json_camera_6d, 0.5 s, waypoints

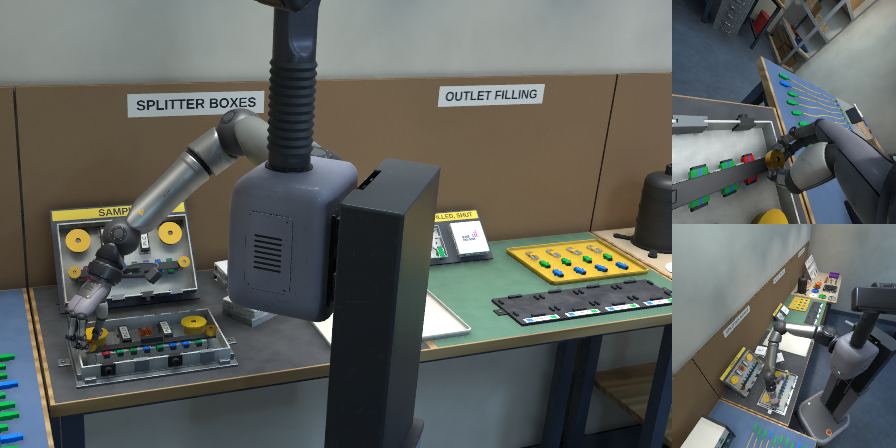R -448 216 1623, -6 93 35, -54 26 -80, 15, tips 8 25 104, 21 53 105, 4 51 105, -8 34 49. Base. Camera 857, 6 -93 -36
{"arm": {"position": [-0.448, 0.216, 1.623], "rotation": [0.839, 0.241, -0.487, -0.540, 0.264, -0.799], "gripper": 0.015, "thumb": [0.008, 0.025, 0.104], "index": [0.021, 0.053, 0.105], "middle": [0.004, 0.051, 0.105], "ring": [-0.008, 0.034, 0.049]}, "base": [0.000, 0.000, 0.000]}

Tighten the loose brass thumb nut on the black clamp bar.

{"arm": {"position": [-0.448, 0.216, 1.622], "rotation": [0.676, 0.306, -0.670, -0.734, 0.202, -0.648], "gripper": 0.000, "thumb": [0.019, 0.051, 0.093], "index": [0.018, 0.040, 0.100], "middle": [0.004, 0.041, 0.100], "ring": [-0.009, 0.036, 0.047]}, "base": [0.000, 0.000, 0.000]}
